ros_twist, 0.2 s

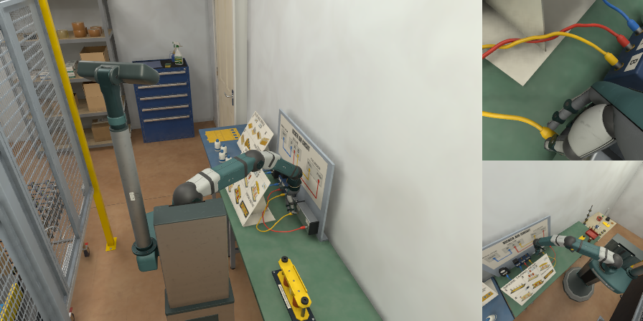R 340 -552 65, -59 -2 -81, 81 -3 -59, 7, tips 17 31 125, 27 52 125, 2 54 124. Base. Camera -968 7 1234, 84 -18 -52, -21 -98 0

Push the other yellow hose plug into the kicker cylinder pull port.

twist: {linear: {x: -0.003, y: 0.008, z: 0.003}, angular: {x: 0.00, y: 0.02, z: 0.05}}
gripper: {position: 0.000}
thumb: {thumb_x: -0.002, thumb_y: -0.154, thumb_z: 0.060}
index: {index_x: 0.031, index_y: 0.063, index_z: 0.027}
middle: {middle_x: -0.010, middle_y: 0.060, middle_z: 0.030}
cmd_vel: {linear: {x: 0.000, y: 0.000}, angular: {z: 0.00}}
